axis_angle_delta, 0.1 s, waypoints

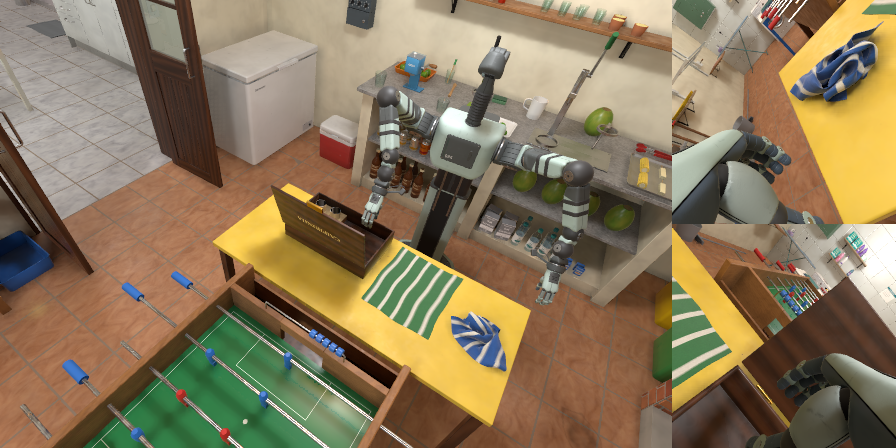R 549 -187 223, 8 4 -100, 100 0 8, 52, tips 13 7 105, 18 71 106, 3 72 105, -10 72 102. L 446 506 123, 0 0 -100, -98 -18 0, 55, tips 13 -4 105, 18 -71 106, 3 -72 105, -10 -69 102. Base. Camera 1598 138 1281, -64 -30 -71, -49 87 8

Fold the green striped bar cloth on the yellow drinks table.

right position: 0.7 1.8 -2.3; rotation: -0.39 0.29 0.87 0.2; gripper: 4.9; thumb: 0.0 0.1 0.0; index: 0.0 0.1 0.0; middle: 0.0 0.2 0.0; ring: 0.0 -0.3 0.0
left position: 1.4 -2.6 -0.5; rotation: -0.09 -0.25 0.96 0.6; gripper: 5.1; thumb: 0.0 -0.2 -0.1; index: 0.0 0.1 0.0; middle: 0.0 0.1 0.0; ring: 0.0 0.2 0.0
base: 0.0 0.0 0.0
